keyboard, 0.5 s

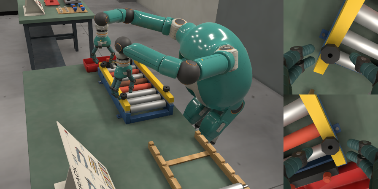R -195 659 1461, 0 100 1, -100 0 0, 58, tips 0 -40 146, 12 35 147, -12 35 147. L -62 669 1126, 1 100 0, 72 -1 70, 59, tips 0 41 146, 12 -35 146, -12 -35 146. Base. Camera 796, 2 51 86, 100 -3 0

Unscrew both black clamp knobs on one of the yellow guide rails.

R> a1 f15 e1 x2 thumb 0 -1 1 index 0 6 0 middle 0 6 0 L> f7 w1 e1 x3 thumb 0 -1 1 index 0 -6 1 middle 0 -6 1
